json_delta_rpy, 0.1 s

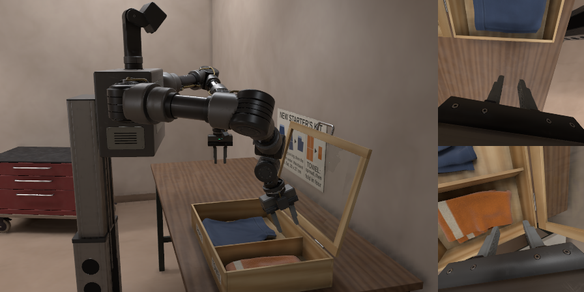R 557 -211 191, 34 7 -94, 92 18 35, 50. L 361 339 263, 0 0 -100, -100 -2 0, 30. Base. Camera 294 -1403 717, 3 98 -22, 100 -4 -1

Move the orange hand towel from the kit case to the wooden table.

{"right": {"position": {"x": 4.4, "y": 0.7, "z": -12.0}, "rotation": {"roll": -0.3, "pitch": 1.4, "yaw": -0.5}}}
